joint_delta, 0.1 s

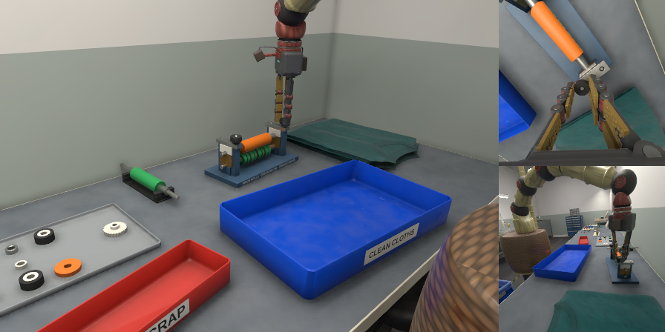R joints 19 56 13 47 0 63 98, 793 -265 132, 0 0 -100, 89 -46 0, 25. Torso joints 245. Base. Camera 28 470 434, 72 -58 -39, -62 -79 2

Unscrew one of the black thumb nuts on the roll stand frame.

R499502498498496506257491 B500500500
